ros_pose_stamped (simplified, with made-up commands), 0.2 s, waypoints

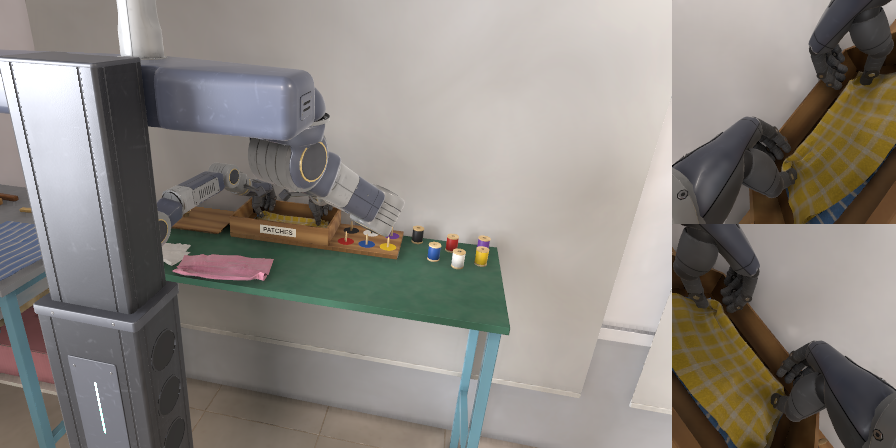R 704 -93 45, 34 0 -94, 88 35 32, 24, tips 15 26 124, 21 66 126, 4 64 125, -12 63 121, -28 69 110. L 702 77 46, 34 0 -94, -89 34 -32, 24, tips 15 -27 124, 22 -67 126, 4 -64 125, -13 -64 121, -28 -70 110. Base. Camera -643 -456 631, 89 20 -40, 24 -97 4
right_pose: {position: {x: 0.7039, y: -0.0927, z: 0.0451}, orientation: {x: 0.562, y: 0.809, z: 0.099, w: 0.140}}
right_gripper: {position: 0.0243}
right_thumb: {thumb_x: 0.0149, thumb_y: 0.0260, thumb_z: 0.1242}
right_index: {index_x: 0.0215, index_y: 0.0662, index_z: 0.1257}
right_middle: {middle_x: 0.0036, middle_y: 0.0643, middle_z: 0.1253}
right_ring: {ring_x: -0.0124, ring_y: 0.0628, ring_z: 0.1212}
right_little: {little_x: -0.0284, little_y: 0.0687, little_z: 0.1099}
left_pose: {position: {x: 0.7021, y: 0.0770, z: 0.0463}, orientation: {x: -0.568, y: 0.805, z: -0.099, w: 0.140}}
left_gripper: {position: 0.0235}
left_thumb: {thumb_x: 0.0153, thumb_y: -0.0267, thumb_z: 0.1239}
left_index: {index_x: 0.0217, index_y: -0.0666, index_z: 0.1256}
left_middle: {middle_x: 0.0040, middle_y: -0.0639, middle_z: 0.1247}
left_ring: {ring_x: -0.0127, ring_y: -0.0637, ring_z: 0.1214}
left_little: {little_x: -0.0285, little_y: -0.0701, little_z: 0.1101}
base: {forward: 0.0000, left: 0.0000, turn_left: 0.000}

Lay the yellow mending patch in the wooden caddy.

right_pose: {position: {x: 0.7052, y: -0.0911, z: 0.0462}, orientation: {x: 0.561, y: 0.810, z: 0.100, w: 0.139}}
right_gripper: {position: 0.0315}
right_thumb: {thumb_x: 0.0150, thumb_y: 0.0242, thumb_z: 0.1243}
right_index: {index_x: 0.0210, index_y: 0.0694, index_z: 0.1254}
right_middle: {middle_x: 0.0046, middle_y: 0.0711, middle_z: 0.1253}
right_ring: {ring_x: -0.0124, ring_y: 0.0730, ring_z: 0.1211}
right_little: {little_x: -0.0275, little_y: 0.0716, little_z: 0.1090}
left_pose: {position: {x: 0.7031, y: 0.0765, z: 0.0464}, orientation: {x: -0.567, y: 0.806, z: -0.099, w: 0.140}}
left_gripper: {position: 0.0314}
left_thumb: {thumb_x: 0.0156, thumb_y: -0.0232, thumb_z: 0.1237}
left_index: {index_x: 0.0212, index_y: -0.0694, index_z: 0.1256}
left_middle: {middle_x: 0.0038, middle_y: -0.0697, middle_z: 0.1257}
left_ring: {ring_x: -0.0123, ring_y: -0.0715, ring_z: 0.1214}
left_little: {little_x: -0.0275, little_y: -0.0719, little_z: 0.1092}
base: {forward: 0.0001, left: 0.0000, turn_left: 0.000}
